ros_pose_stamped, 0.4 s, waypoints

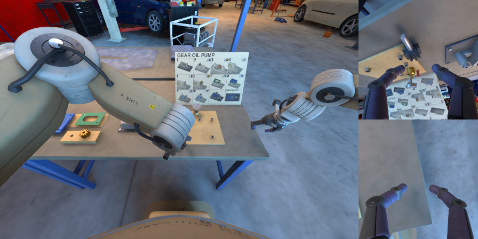R 455 -392 56, 34 -9 -94, -25 -97 0, 44, tips 0 -31 146, 0 30 147. L 418 5 72, 62 -8 -78, 31 94 15, 53, tips 0 35 146, 0 -35 147. Base. Head 0 48. Camera 107 -2 517, 67 0 -75, 0 -100 0
right_pose: {position: {x: 0.4553, y: -0.3917, z: 0.0563}, orientation: {x: 0.976, y: -0.122, z: 0.178, w: 0.022}}
right_gripper: {position: 0.0436}
right_thumb: {thumb_x: 0.0000, thumb_y: -0.0305, thumb_z: 0.1460}
right_index: {index_x: 0.0000, index_y: 0.0297, index_z: 0.1468}
left_pose: {position: {x: 0.4184, y: 0.0053, z: 0.0722}, orientation: {x: 0.173, y: 0.929, z: 0.020, w: 0.328}}
left_gripper: {position: 0.0534}
left_thumb: {thumb_x: 0.0000, thumb_y: 0.0352, thumb_z: 0.1456}
left_index: {index_x: 0.0000, index_y: -0.0348, index_z: 0.1470}
base: {forward: 0.0000, left: 0.0000, turn_left: 0.000}
head: {pan: 0.002, tilt: 0.839}

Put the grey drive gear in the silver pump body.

right_pose: {position: {x: 0.4554, y: -0.3915, z: 0.0564}, orientation: {x: 0.976, y: -0.122, z: 0.178, w: 0.023}}
right_gripper: {position: 0.0438}
right_thumb: {thumb_x: 0.0000, thumb_y: -0.0309, thumb_z: 0.1453}
right_index: {index_x: 0.0000, index_y: 0.0301, index_z: 0.1468}
left_pose: {position: {x: 0.4164, y: 0.0027, z: 0.0654}, orientation: {x: 0.049, y: 0.939, z: -0.018, w: 0.341}}
left_gripper: {position: 0.0535}
left_index: {index_x: 0.0000, index_y: -0.0351, index_z: 0.1470}
base: {forward: -0.0001, left: -0.0003, turn_left: 0.000}
